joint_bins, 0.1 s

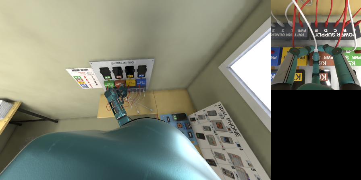R joints -51 15 91 -42 -96 -28, 485 311 205, 69 34 -64, -9 92 38, 13, tips 0 -13 152, 13 7 152, -14 8 151. Torso joints 828. Base. Head 22 57. Camera 94 26 909, 50 20 -84, 37 -93 0

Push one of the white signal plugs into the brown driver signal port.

128 129 127 128 128 128 0 128 128 128 128 128 128 128 128 128 128 128 128 128 128 128
